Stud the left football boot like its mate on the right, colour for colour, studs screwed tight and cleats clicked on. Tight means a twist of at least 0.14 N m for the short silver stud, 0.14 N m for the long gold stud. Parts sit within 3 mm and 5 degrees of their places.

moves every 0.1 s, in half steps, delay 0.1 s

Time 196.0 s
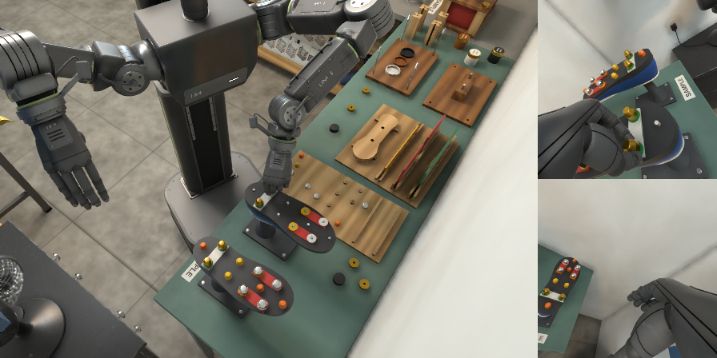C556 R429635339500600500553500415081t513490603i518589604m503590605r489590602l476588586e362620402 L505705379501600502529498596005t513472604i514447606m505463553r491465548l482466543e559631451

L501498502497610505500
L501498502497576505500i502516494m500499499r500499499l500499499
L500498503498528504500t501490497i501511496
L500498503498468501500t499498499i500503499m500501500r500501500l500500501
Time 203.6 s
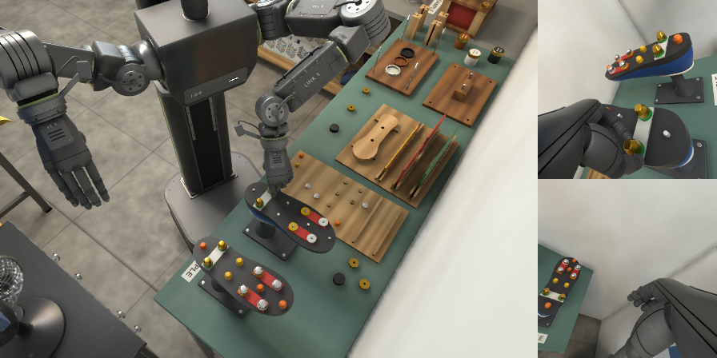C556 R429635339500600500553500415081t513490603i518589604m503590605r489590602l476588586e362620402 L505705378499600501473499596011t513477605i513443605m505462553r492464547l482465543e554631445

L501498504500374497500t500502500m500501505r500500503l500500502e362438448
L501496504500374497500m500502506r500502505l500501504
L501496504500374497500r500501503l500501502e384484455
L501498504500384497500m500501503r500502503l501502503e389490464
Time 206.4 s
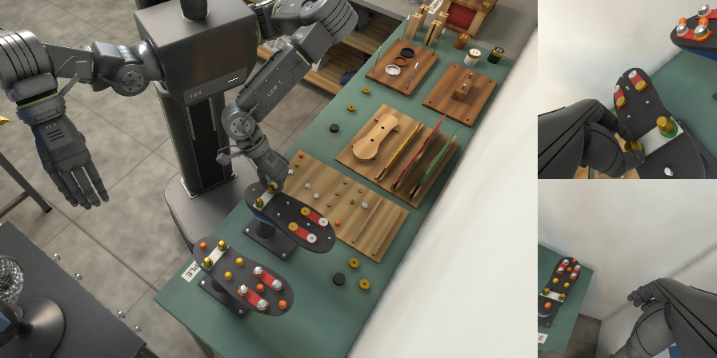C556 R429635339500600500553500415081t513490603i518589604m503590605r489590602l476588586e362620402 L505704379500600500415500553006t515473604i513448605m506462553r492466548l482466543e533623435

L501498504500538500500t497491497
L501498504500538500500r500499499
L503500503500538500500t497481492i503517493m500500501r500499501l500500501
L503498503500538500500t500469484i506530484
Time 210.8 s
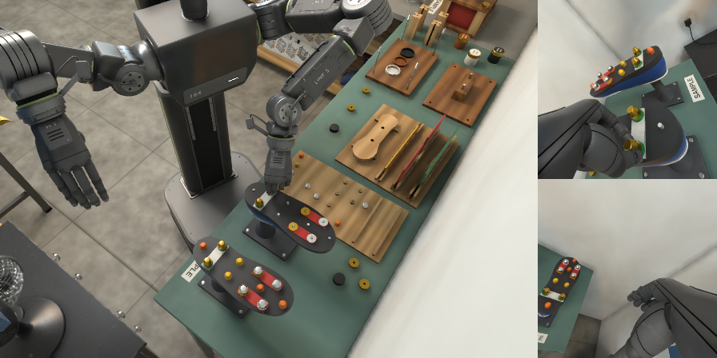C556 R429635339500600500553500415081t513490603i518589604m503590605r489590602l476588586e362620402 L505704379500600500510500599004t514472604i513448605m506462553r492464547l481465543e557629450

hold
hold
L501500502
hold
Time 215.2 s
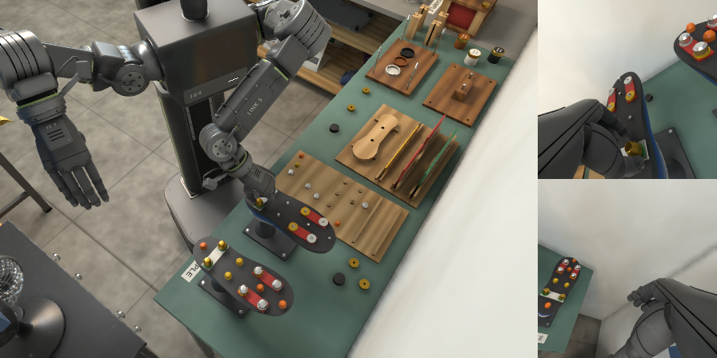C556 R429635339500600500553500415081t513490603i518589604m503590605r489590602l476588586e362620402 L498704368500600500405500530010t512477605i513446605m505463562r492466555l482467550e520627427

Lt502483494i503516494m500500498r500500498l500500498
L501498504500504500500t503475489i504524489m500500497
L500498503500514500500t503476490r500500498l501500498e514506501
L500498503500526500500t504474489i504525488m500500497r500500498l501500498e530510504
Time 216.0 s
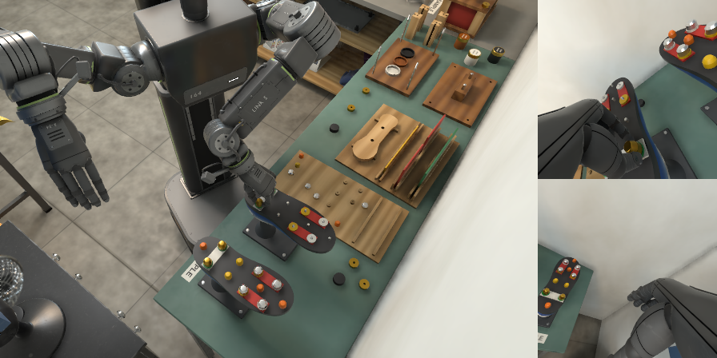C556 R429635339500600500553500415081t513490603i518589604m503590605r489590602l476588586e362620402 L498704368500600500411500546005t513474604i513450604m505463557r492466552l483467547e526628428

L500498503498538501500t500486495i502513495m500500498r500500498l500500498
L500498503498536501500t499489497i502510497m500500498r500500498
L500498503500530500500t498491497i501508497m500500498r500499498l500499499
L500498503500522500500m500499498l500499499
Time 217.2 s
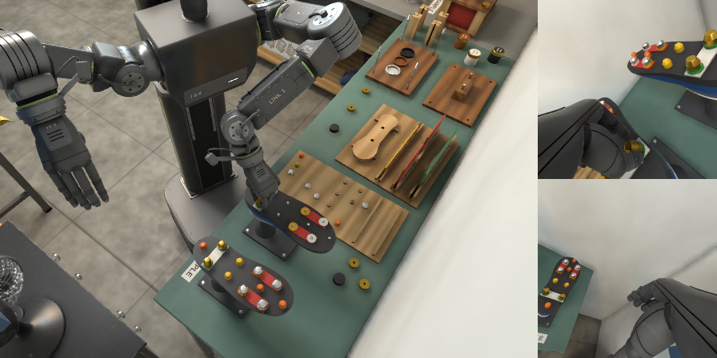C556 R429635339500600500553500415081t513490603i518589604m503590605r489590602l476588586e362620402 L498704368500600500440500580005t514473604i513449604m505462552r491464547l482465543e538631432

L503498503500538500500t502465481i507534479
L503498503498538501500t502463479i508535477
L503498503498530501500t502462478i508536476
L503498503500520500500
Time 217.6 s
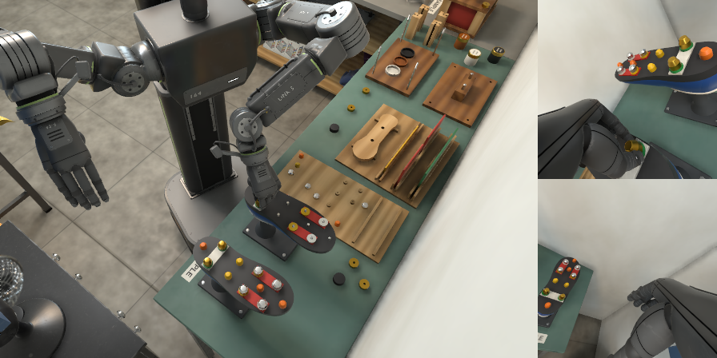C556 R429635339500600500553500415081t513490603i518589604m503590605r489590602l476588586e362620402 L498704368500600500458500591005t515473604i513450604m505462552r491464547l482465543e543631435

L501498502500514500500e505498503
L501498502500510500500
L503498503500508500500
L503498503500508500500
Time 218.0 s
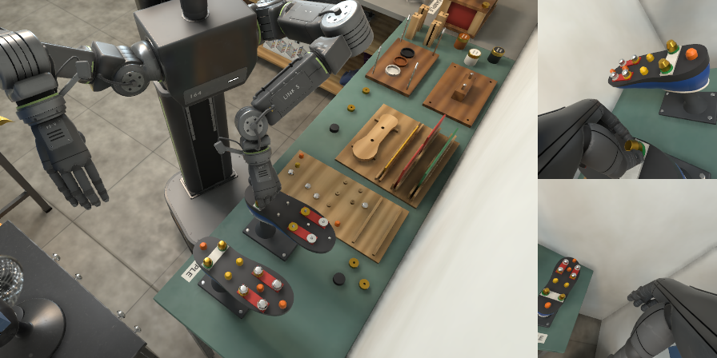C556 R429635339500600500553500415081t513490603i518589604m503590605r489590602l476588586e362620402 L498704368500600500468500595004t515473604i513450604m505462552r491464547l482465543e545631436

L503498503500510500500
L503498503500510500500
L503498503500510500500
L503498503500510500500t500463479r500499499
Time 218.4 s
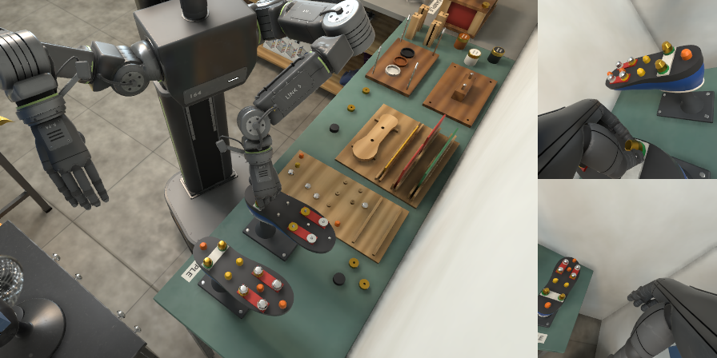C556 R429635339500600500553500415081t513490603i518589604m503590605r489590602l476588586e362620402 L498704368500600500473500596004t515473604i513450605m505462552r491464547l482465543e546632437

L501498502500508500500
L503498503500510500500
L503498503500514503500
L503498503500522503500
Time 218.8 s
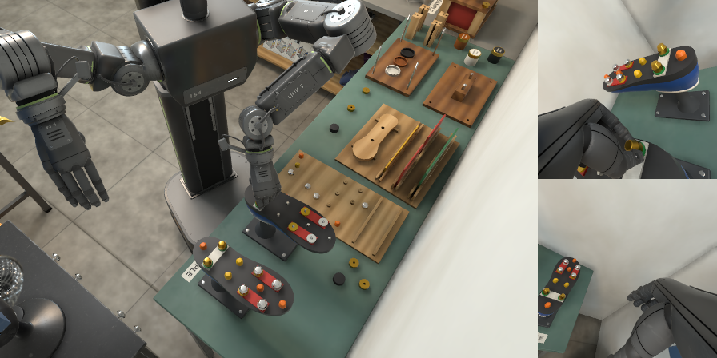C556 R429635339500600500553500415081t513490603i518589604m503590605r489590602l476588586e362620402 L498704368500600500478500597004t515473604i513450605m505462552r491464547l482465543e547632437

L503498503500526500500
L503498503500528500500
L504498502500528500500
L504498502500526500500
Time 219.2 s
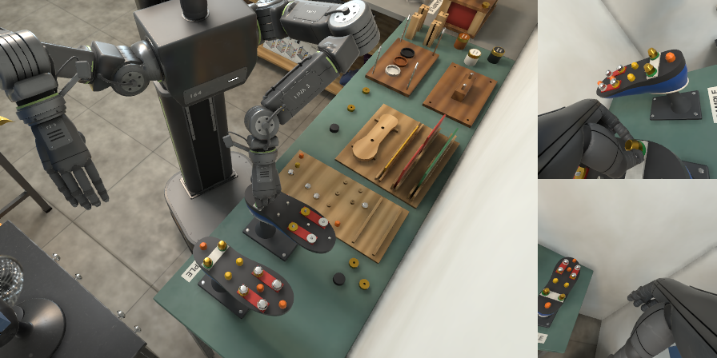C556 R429635339500600500553500415081t513490603i518589604m503590605r489590602l476588586e362620402 L498704368500600500491500600004t515473604i513450605m505462552r491464547l482465543e550633439

L504498502500522500500e508502506
L501498502500516500500
L501498502500512500500
L503498503500510500500t498463479i508537475
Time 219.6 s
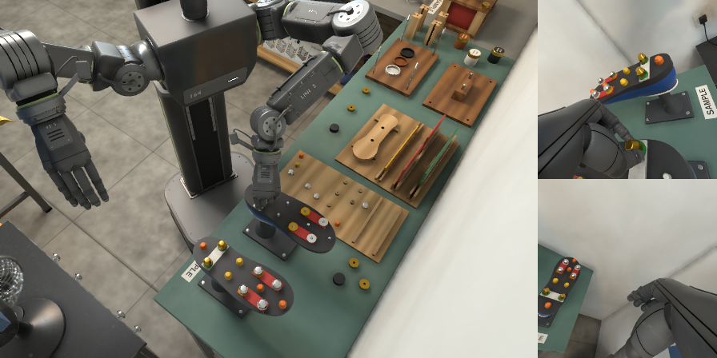C556 R429635339500600500553500415081t513490603i518589604m503590605r489590602l476588586e362620402 L498704368500600500504500600004t516473604i513450605m505462552r491464547l482465543e551634440

L503498503500510500500
L503498503500510500500
L504498502500510500500
L504498502500510500500
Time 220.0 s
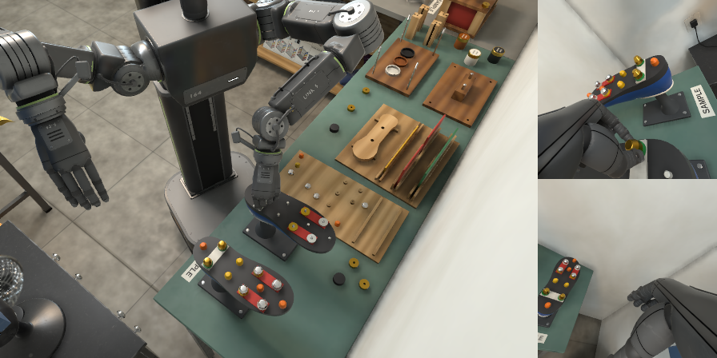C556 R429635339500600500553500415081t513490603i518589604m503590605r489590602l476588586e362620402 L498704368500600500509500600004t516473604i513450605m505462552r491464547l482465543e552634441

L501498502500510500500
L501498502500510500500
L501498502501508502500
L504498502501510502500t497464479
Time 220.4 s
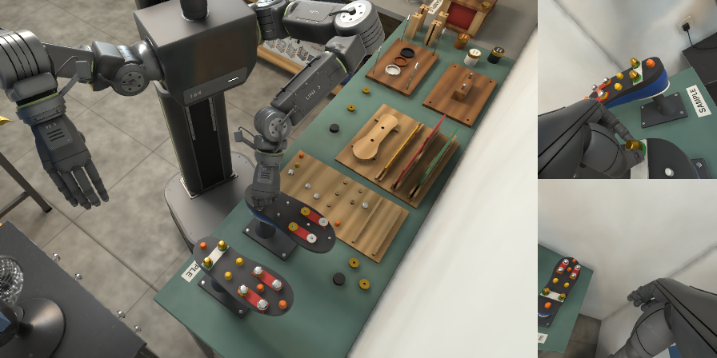C556 R429635339500600500553500415081t513490603i518589604m503590605r489590602l476588586e362620402 L498704368500600500515500599004t516473604i513450605m505462552r491464547l482465543e553635441

L503498500500516500500
L501498502498522501500
L501498502498526501500
L503498500500528500500
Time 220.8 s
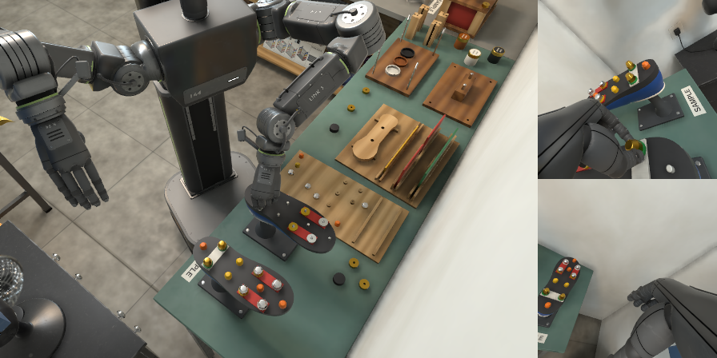C556 R429635339500600500553500415081t513490603i518589604m503590605r489590602l476588586e362620402 L498704368500600500523500597004t516473604i513450605m505462552r491464547l482465543e554636442

L503498500500528500500
L501498502500526500500
L501498502500522500500t496464479i508537474e505506503
L501498502500518500500
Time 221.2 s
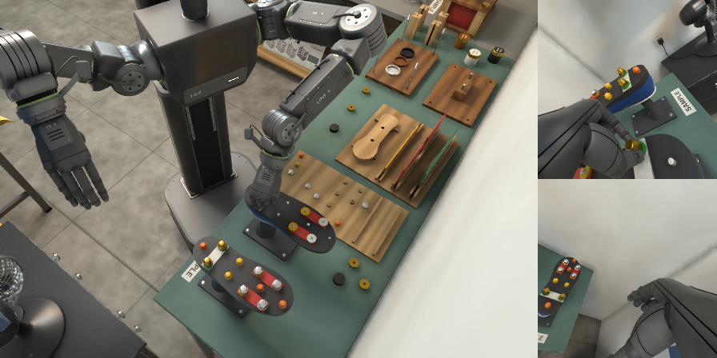C556 R429635339500600500553500415081t513490603i518589604m503590605r489590602l476588586e362620402 L498704368500600500537500593004t516473604i513450605m505462552r491464547l482465543e556638442

L501498502500514500500
L503498500500510500500
L501498502500510500500
L501498502500510500500
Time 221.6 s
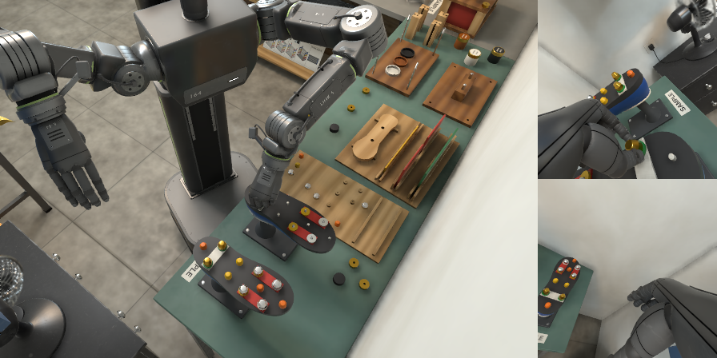C556 R429635339500600500553500415081t513490603i518589604m503590605r489590602l476588586e362620402 L498704368500600500545500589004t516473604i513450605m505462552r491464547l482465543e556638443

L501498502500516500500t495464479
L503498500500522500500
L503498500500520500500
L503498500500516500500
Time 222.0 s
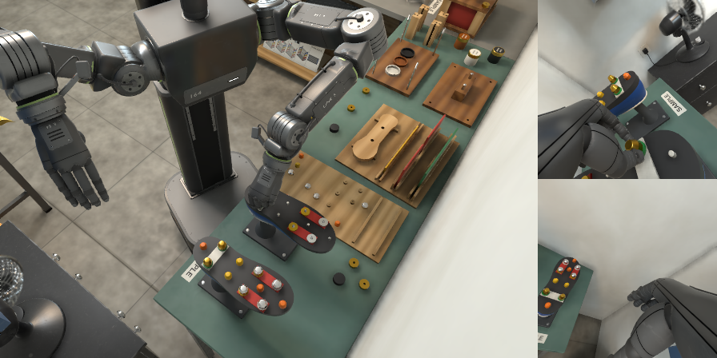C556 R429635339500600500553500415081t513490603i518589604m503590605r489590602l476588586e362620402 L498704368500600500552500585004t516473604i513450605m505462552r491464547l482465543e557641443

L501498502500512500500
L501498502501512502500
L501500502500498500500t494464479i507538474
hold
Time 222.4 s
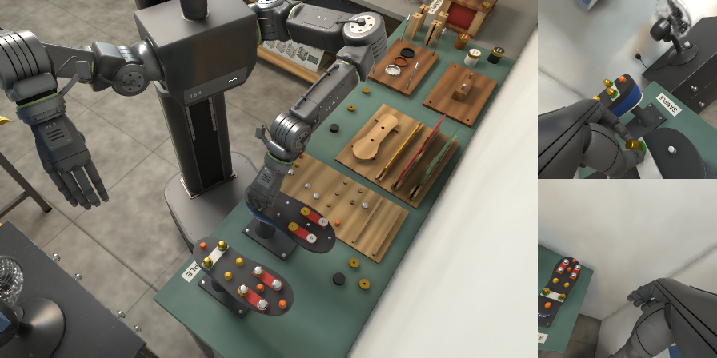C556 R429635339500600500553500415081t513490603i518589604m503590605r489590602l476588586e362620402 L498704368500600500559500581004t516473604i513450605m505462552r491464547l482465543e558643442

hold
L501498502
hold
L501500502500500500500
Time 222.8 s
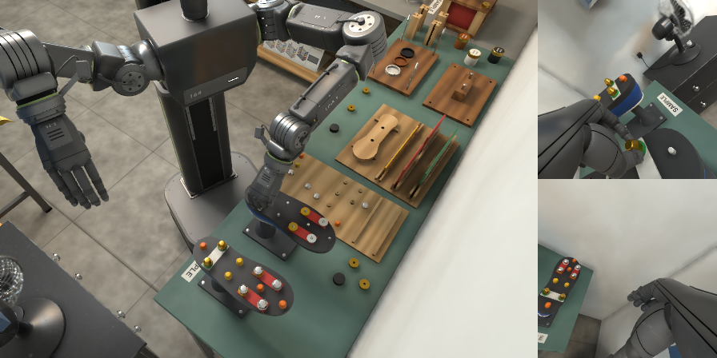C556 R429635339500600500553500415081t513490603i518589604m503590605r489590602l476588586e362620402 L498705368500600500556500583004t514473604i514449605m505462552r491464547l482465543e558642442

hold
hold
hold
Lt498472487i505531482
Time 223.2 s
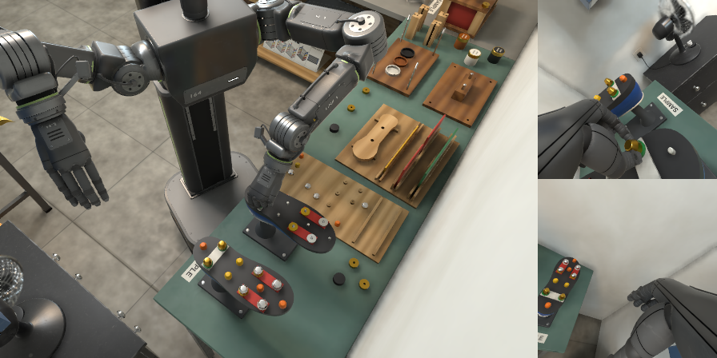C556 R429635339500600500553500415081t513490603i518589604m503590605r489590602l476588586e362620402 L498705368500600500556500583004t513473604i514449605m505462552r491464547l482465543e558642442

Lt498490497i502512496
Lt500501500i500499500
Li500498500
Lt499501499i500498500
Lt499501499i500498500
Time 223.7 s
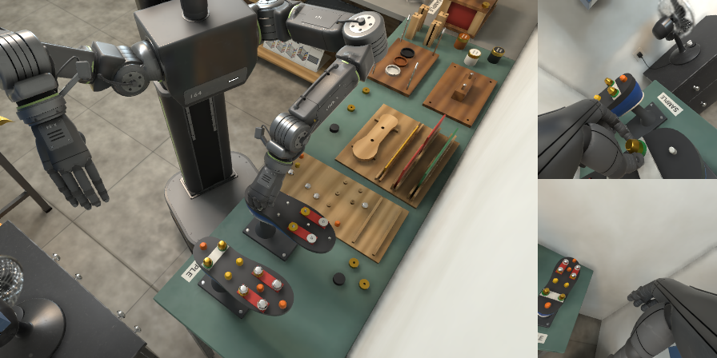C556 R429635339500600500553500415081t513490603i518589604m503590605r489590602l476588586e362620402 L498705368500600500556500583008t514475604i514447605m505462552r491464547l482465543e558642442

Lt499506500i500494500m500500502r500501501l500500501
L500498503t499507500i499492500m500501505l501502502
Lt500505500i499495500m500500505r500502505l500501504
Lt500502500m500500505r500501503l500501503
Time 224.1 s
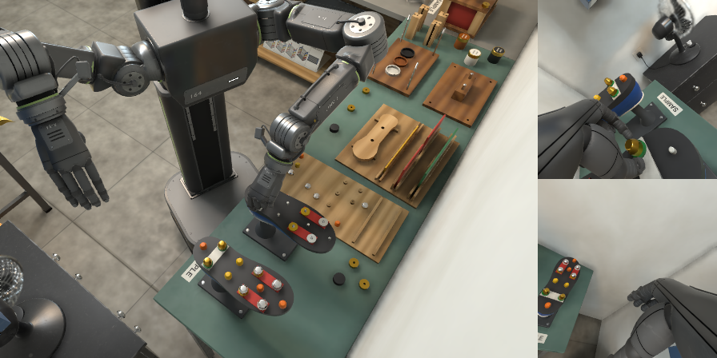C556 R429635339500600500553500415081t513490603i518589604m503590605r489590602l476588586e362620402 L498705368500600500556500583017t512481604i513440605m505463556r491465548l482467544e558642442

L501494504m500500505r500501506
L505478506m500501504l500500503
L513458512500498500500
L537446531500492500500
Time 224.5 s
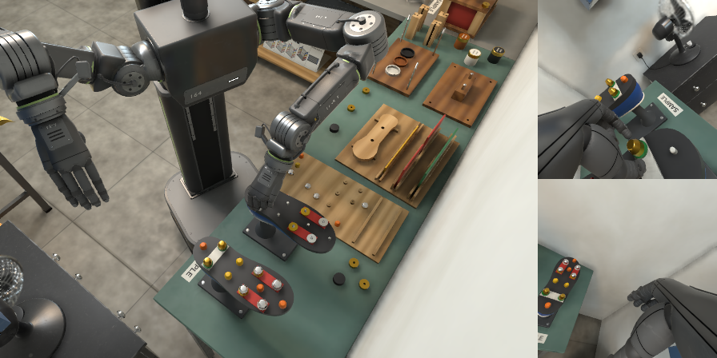C556 R429635339500600500553500415081t513490603i518589604m503590605r489590602l476588586e362620402 L498703368500600500556500583018t513482604i513440605m505463561r492466554l481467548e558642443

L564448553500484500500m500500501r500500501l501500501e542470570
L588460572500478500500e556474595
L603478583500476500500l501500501e560486609
L607494587500476500500e560498618
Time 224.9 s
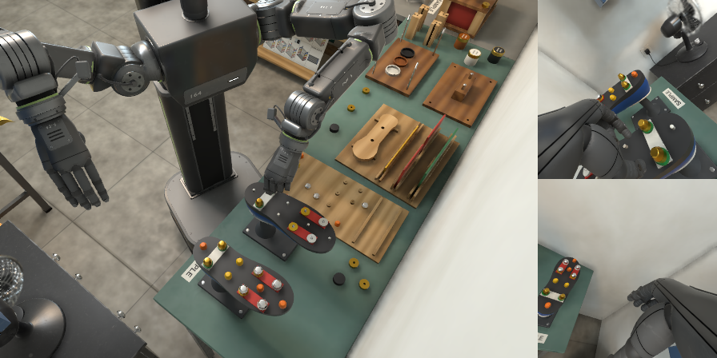C556 R429635339500600500553500415081t513490603i518589604m503590605r489590602l476588586e362620402 L509695376500600500549500587018t513482604i513440605m505464562r492466555l482467549e564637453

L607512587500476500500e554516614
L595544576501474502500e545526598
L580578565501472502500
L564606553503472500500
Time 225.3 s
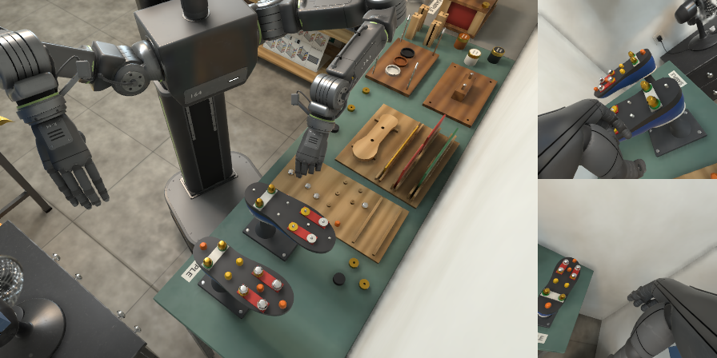C556 R429635339500600500553500415081t513490603i518589604m503590605r489590602l476588586e362620402 L526699389500600499536501593018t513482604i513440605m505464562r492466556l482467550e574639472

L552620545502472499500
L543618537502472499500
L536612532500472500500
L529596528500478500500
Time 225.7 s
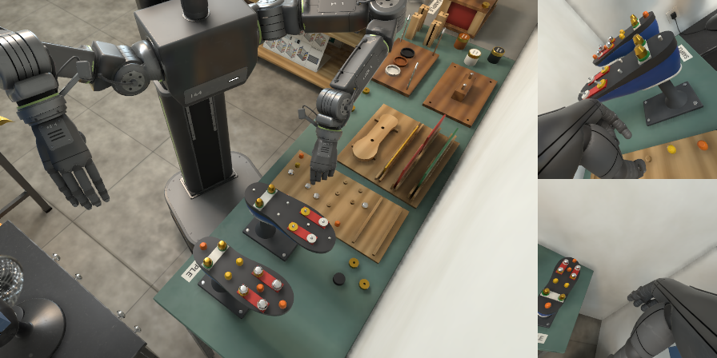C556 R429635339500600500553500415081t513490603i518589604m503590605r489590602l476588586e362620402 L535718396500600500520500598018t513482604i513440605m505464562r492466556l482467550e578648479

L522580523500484500500e508548509
L517570517e504538502
L512566514e502534496
L509562511
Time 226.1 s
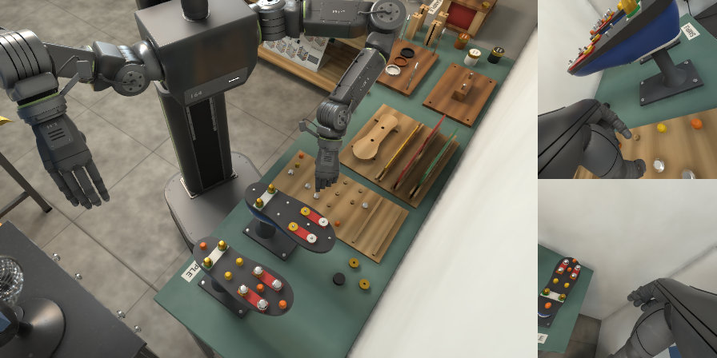C556 R429635339500600500553500415081t513490603i518589604m503590605r489590602l476588586e362620402 L539732400499600500511500599018t513482604i513440605m505464562r492466556l482467550e580657481

L507554508
L504536505
hold
hold
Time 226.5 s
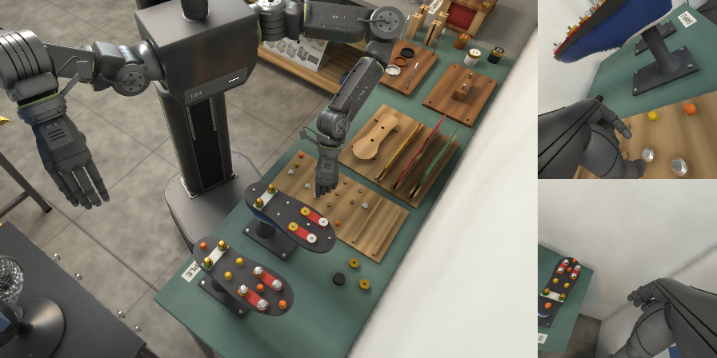C556 R429635339500600500553500415081t513490603i518589604m503590605r489590602l476588586e362620402 L540740401500600500511500599018t513482604i513440605m505464562r492466556l482467550e580662480

L498500501
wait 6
L498514501
L498530501499500498500
L498536501
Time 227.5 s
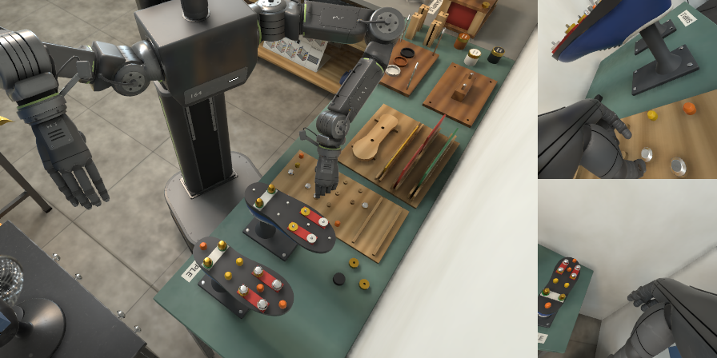C556 R429635339500600500553500415081t513490603i518589604m503590605r489590602l476588586e362620402 L540741400500600500511500599018t513482604i513440605m505464562r492466556l482467550e580663480

L500532500
L501528502
L500526503
hold
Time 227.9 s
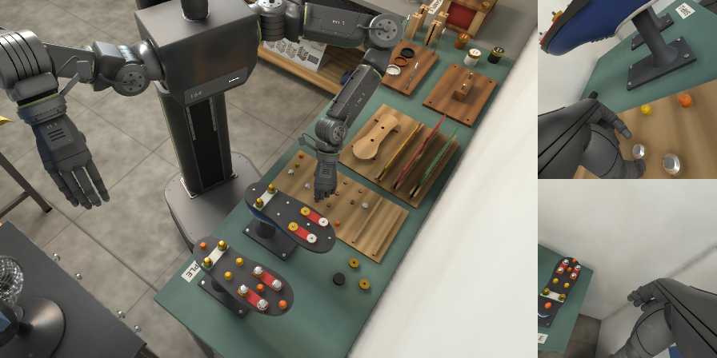C556 R429635339500600500553500415081t513490603i518589604m503590605r489590602l476588586e362620402 L540747400500600500511500599018t513482604i513440605m505464562r492466556l482467550e580667479

hold
hold
Lt500498500i500502500
Lt500496500i500504500
hold
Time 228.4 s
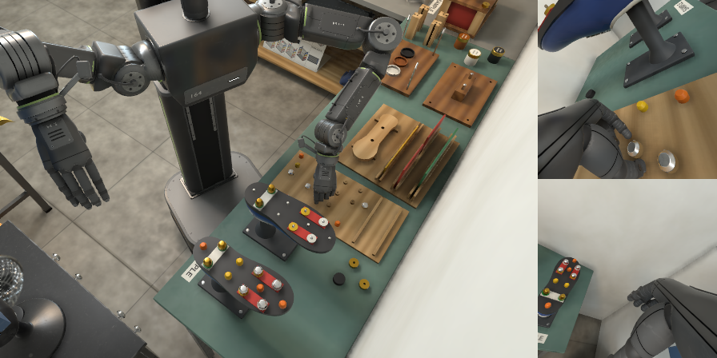C556 R429635339500600500553500415081t513490603i518589604m503590605r489590602l476588586e362620402 L540749400500600500511500599017t513482604i513440605m505464562r492466556l482467550e579669478

Lt500497500i500504500
Lt500497500i500504500
Li500504500
Lt500497500i500504500
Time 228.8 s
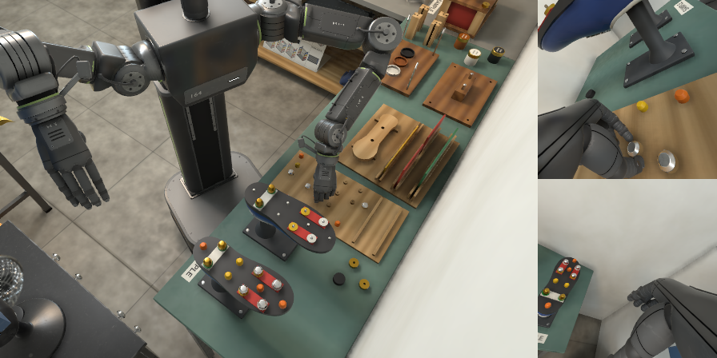C556 R429635339500600500553500415081t513490603i518589604m503590605r489590602l476588586e362620402 L540749400500600500511500599011t513478604i513445605m505464562r492466556l482467550e579669478

Lt500497500i500504500
Lt500497500i500504500
Lt500498500i500503499
Lt500495499i501505498m500500498r500500498l500500498
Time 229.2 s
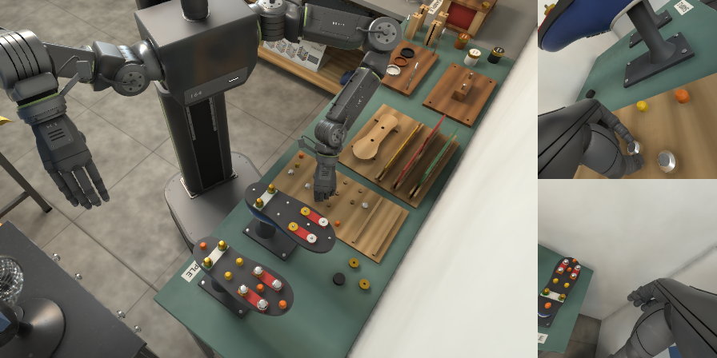C556 R429635339500600500553500415081t513490603i518589604m503590605r489590602l476588586e362620402 L540749400500600500511500599007t513476604i513448606m505464562r492466556l482467550e580669478

Lm500500497
Lt500493499i501506499r500500497l500500498
L498500501m500500497l500500498
Lr500500498
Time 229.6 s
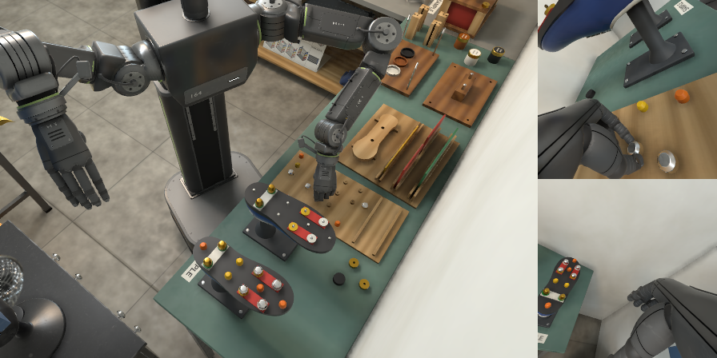C556 R429635339500600500553500415081t513490603i518589604m503590605r489590602l476588586e362620402 L540749400500600500511500599007t513475604i513449605m505463560r492466554l482467548e580669478

Lt501494498m500500497r500500498l500500498
hold
L501488502
L500468500500498500500
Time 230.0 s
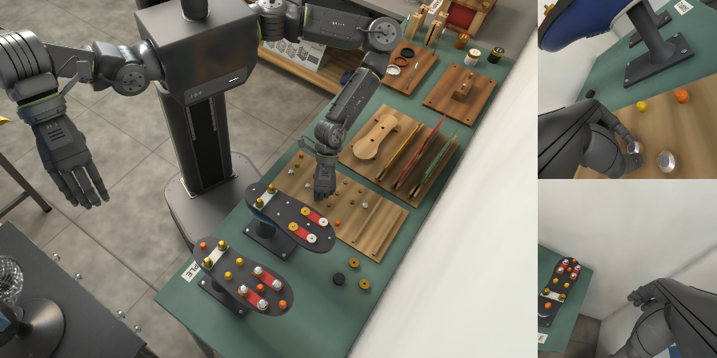C556 R429635339500600500553500415081t513490603i518589604m503590605r489590602l476588586e362620402 L540749400500600500511500599006t513475604i513449606m506463557r492467551l482467546e579669478

Re500500500 L499438496500496500500m500500499r500499499l500499499e501458502
L496408490500494500500e499440498
L494398484500486500500
L496412483500476500500
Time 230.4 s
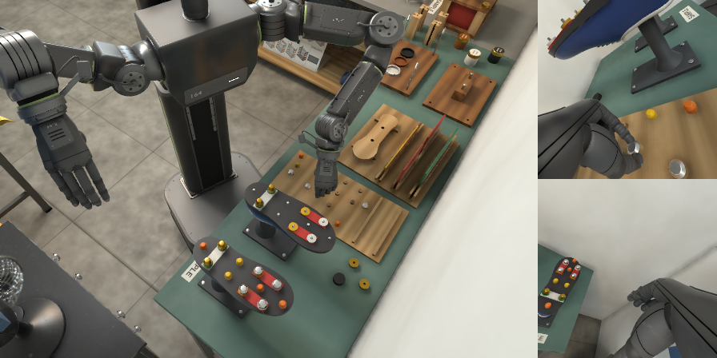C556 R429635339500600500553500415081t513490603i518589604m503590605r489590602l476588586e362620402 L540741399500600500509500600006t513475604i513449606m506463556r492466550l482466545e580663479

L496432483500466500500
L497444484500458500500
L496442483500454500500
L494432478500452500500
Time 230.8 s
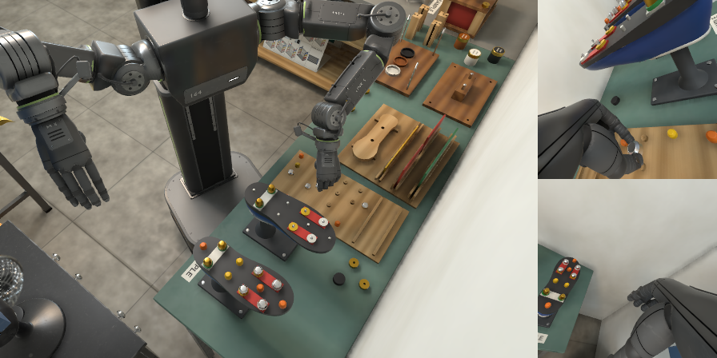C556 R429635339500600500553500415081t513490603i518589604m503590605r489590602l476588586e362620402 L539728396500600500492500600006t513475604i513449606m506463556r492466550l482466545e579657477

L492422472500452500500e483458456
L492416470500454500500e478450453
L492414470500454500500e475446453
L492418470500454500500e467436449
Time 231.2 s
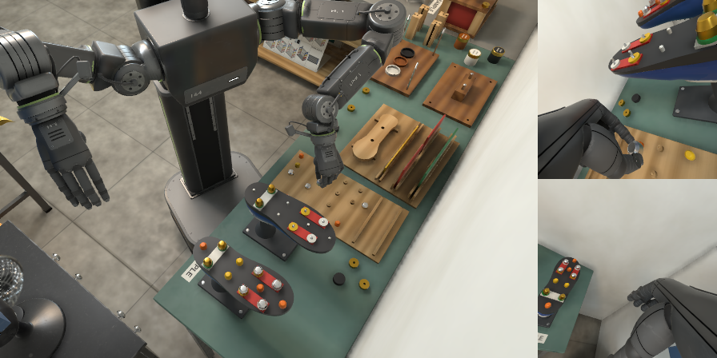C556 R429635339500600500553500415081t513490603i518589604m503590605r489590602l476588586e362620402 L538716392500600500465500594006t513475604i513449606m506463556r492466550l482466545e577652471

L492424472500452500500e460428447
L493436474499452498500e453424448
L492442467499452498500e444422445
L491444453499454498500e429420437
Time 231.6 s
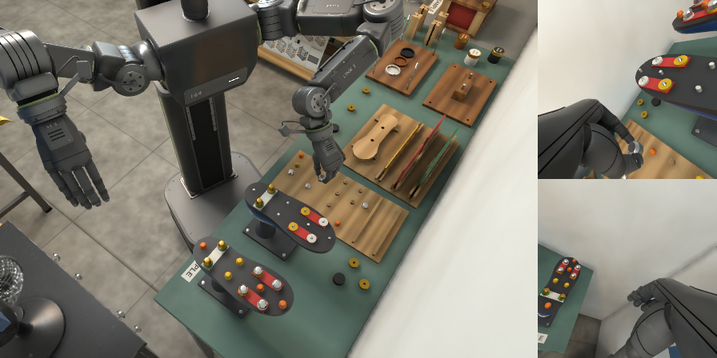C556 R429635339500600500553500415081t513490603i518589604m503590605r489590602l476588586e362620402 L537703387499600500441500581006t513475604i513449606m506463556r492466550l482466545e571641463

L486450435502454499500e415424426
L483466419502452499500e398438413
L481482411500452500500e389454408
L480492409499452498500e388476407
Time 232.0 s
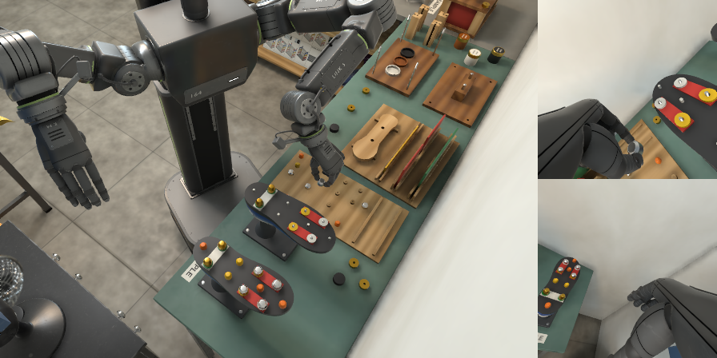C556 R429635339500600500553500415081t513490603i518589604m503590605r489590602l476588586e362620402 L535695377500600501422499562006t513475604i513449606m506463556r492466550l482466545e558628451

L480498409499454498500e395504409
L481500411497454497500e397524412
L483504419497454500500e405540418
L484508432497454500500e404542429
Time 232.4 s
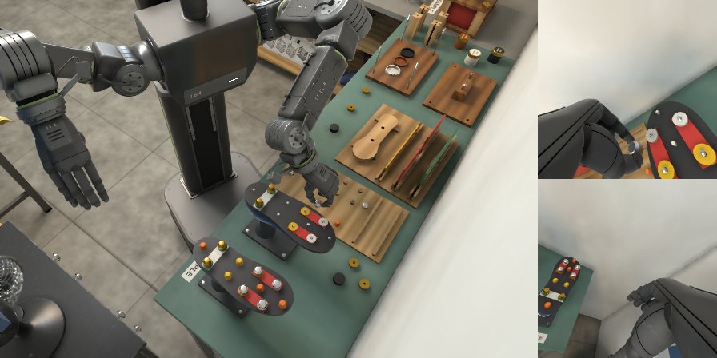C556 R429635339500600500553500415081t513490603i518589604m503590605r489590602l476588586e362620402 L532695361500600501408500538006t513475604i513449606m506463556r492466550l482466545e540626436

L487510445497460500500e408540440
L489512454499470498500e414540450
L490516461499480498500e430542462
L492526470
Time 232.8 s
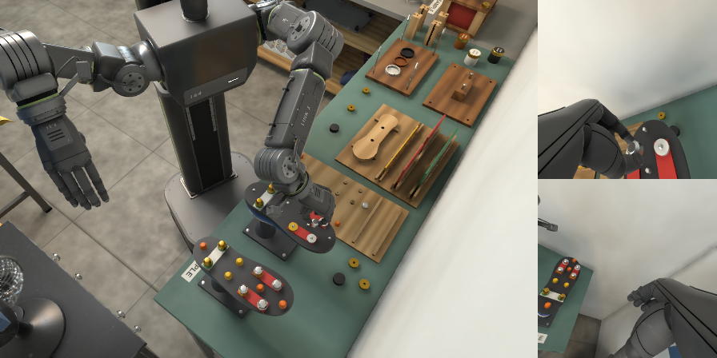C556 R429635339500600500553500415081t513490603i518589604m503590605r489590602l476588586e362620402 L530696350500600501401500515006t513475604i513449606m506463556r492466550l482466545e525633426

L494528481
L498518491
hold
L501500502
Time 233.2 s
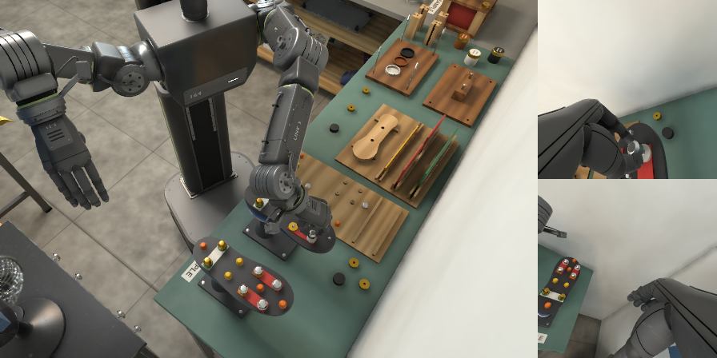C556 R429635339500600500553500415081t513490603i518589604m503590605r489590602l476588586e362620402 L528700346500600501401500510006t513475604i513449606m506463556r492466550l482466545e519639422

hold
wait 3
L501500504
L502500506
hold
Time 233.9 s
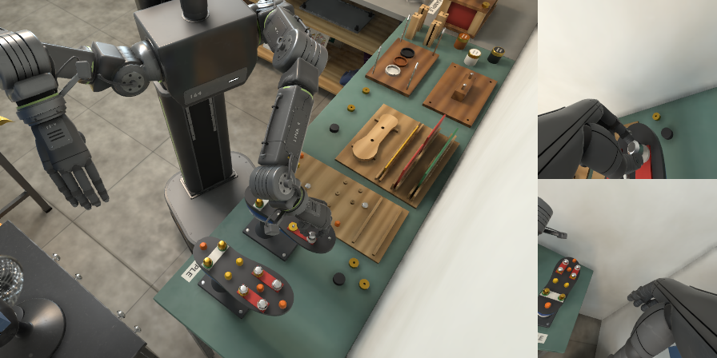C556 R429635339500600500553500415081t513490603i518589604m503590605r489590602l476588586e362620402 L528701345500600500401500511006t513475604i513449606m506463556r492466550l482466545e519639421

hold
hold
L501502504
L500506506
L500508506
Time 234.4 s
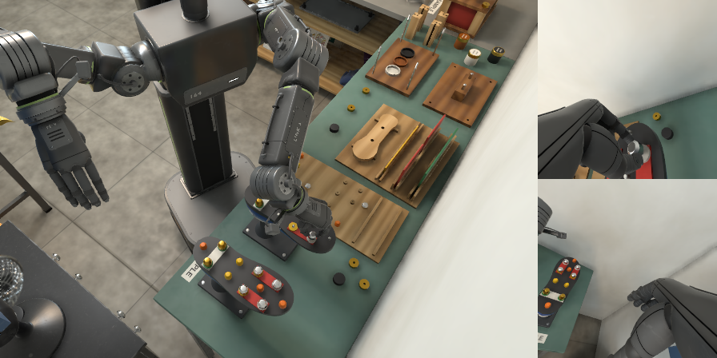C556 R429635339500600500553500415081t513490603i518589604m503590605r489590602l476588586e362620402 L529701346500600500401500511006t513475604i513449606m506463556r492466550l482466545e519639422

L501508504
L501508504e507512499
L501508504
L501506504
